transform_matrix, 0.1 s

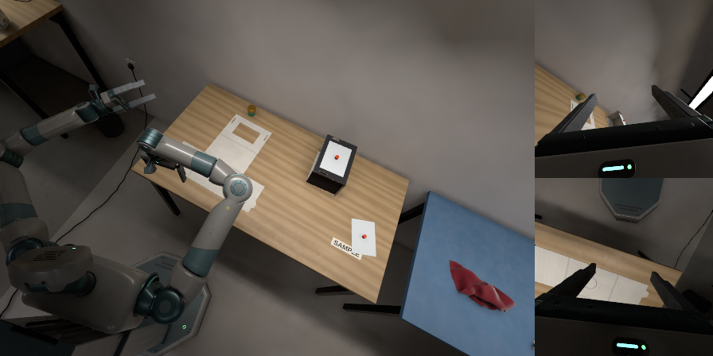R 523 8 189, 0 0 -100, 0 100 0, 128. L 800 204 341, 66 -73 15, -35 -12 93, 128. Base. Camera 146 -432 1214, 44 3 -90, 29 -95 11
right matrix: -1.000 0.001 -0.002 0.523 0.001 1.000 -0.003 0.008 0.002 -0.003 -1.000 0.189; gripper: 0.128
left matrix: 0.665 -0.345 0.662 0.800 0.668 -0.122 -0.734 0.204 0.334 0.931 0.150 0.341; gripper: 0.128
base: 0.000 0.000 0.000

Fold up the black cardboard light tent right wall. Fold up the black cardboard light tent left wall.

right matrix: -1.000 0.001 -0.001 0.522 0.001 1.000 -0.001 0.008 0.001 -0.001 -1.000 0.189
left matrix: 0.685 -0.488 0.540 0.798 0.521 -0.190 -0.832 0.156 0.509 0.852 0.124 0.331
